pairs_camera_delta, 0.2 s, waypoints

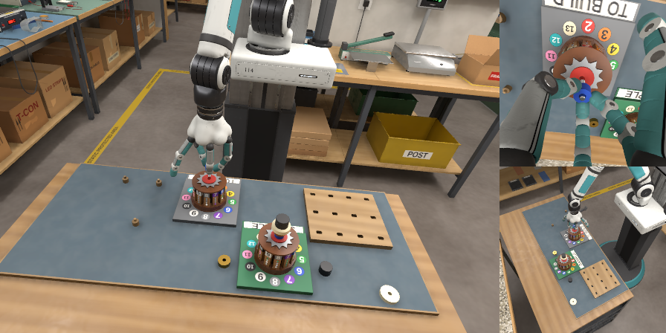R -105 -3 805, -9 79 61, 67 50 -55, 15, tips 0 -16 146, 90 -29 144, 9 12 146, -9 12 147, -89 -29 145. Base. Camera 639, 8 -79 -60

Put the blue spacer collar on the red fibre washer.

position x=-1 y=+4 z=+4 rotation rx=-0.1 ry=+0.0 rz=+0.0 grip=-15 thumb thumb_x=+0 thumb_y=+12 thumb_z=-7 index index_x=+0 index_y=+0 index_z=+0 middle middle_x=-7 middle_y=-9 middle_z=-6 ring ring_x=+8 ring_y=-9 ring_z=-6 little little_x=+0 little_y=+0 little_z=+0 | base forward=+0 left=+0 turn_left=+0.0
